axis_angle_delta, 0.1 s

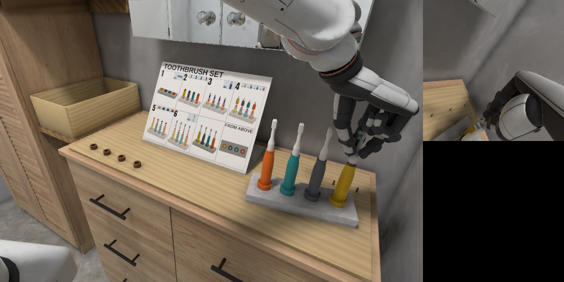R 396 -660 197, 3 -12 -99, 24 -96 13, 0, tips 22 57 176, 33 69 178, 9 78 179, -15 61 80, -31 59 73. Camera -77 -392 455, 87 9 -49, 11 -99 2

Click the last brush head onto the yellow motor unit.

position: -0.1 0.1 -1.2; rotation: 0.84 0.54 -0.03 0.8; gripper: 0.0; thumb: 0.0 0.7 -0.2; index: -0.1 -0.3 -0.1; middle: 0.0 -0.6 -0.2; ring: -0.1 0.1 0.0; little: 0.1 0.0 0.0
